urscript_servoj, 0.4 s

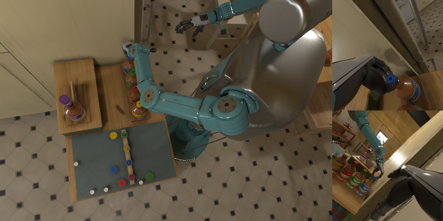R joints -2 71 -36 125 35 -7 16, 353 -201 312, 33 34 -88, 62 63 48, 96, tips 15 -12 123, 21 106 124, 4 106 125. L joints 49 9 -71 59 25 -46 41, 551 30 182, 2 0 -100, -95 32 -1, 21, tips 15 -28 124, 24 -65 125, 6 -63 124. Torso joints 528. Base. Camera 165 535 1194, 4 -33 -94, -83 -54 15
servoj([-0.0299, 1.2433, -0.6355, 2.1876, 0.6130, -0.1242, 0.2812]) # right
rq_move(0) # right
set_thumb([0.015, -0.012, 0.123]) # right
set_index([0.021, 0.106, 0.124]) # right
set_middle([0.004, 0.106, 0.125]) # right
servoj([0.8587, 0.1570, -1.2412, 1.0292, 0.4329, -0.8043, 0.7099]) # left
rq_move(199) # left
set_thumb([0.015, -0.028, 0.124]) # left
set_index([0.024, -0.065, 0.125]) # left
set_middle([0.006, -0.063, 0.124]) # left
set_torso([0.528])
set_base([0.000, 0.000, 0.0000])

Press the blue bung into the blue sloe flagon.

servoj([-0.0157, 1.2453, -0.6479, 2.1832, 0.6201, -0.1221, 0.2795]) # right
servoj([0.8405, 0.1394, -1.2442, 0.9810, 0.4192, -0.7692, 0.7120]) # left
rq_move(239) # left
set_thumb([0.019, -0.054, 0.115]) # left
set_index([0.022, -0.051, 0.120]) # left
set_middle([0.005, -0.052, 0.120]) # left
set_base([0.000, 0.000, -0.0001])
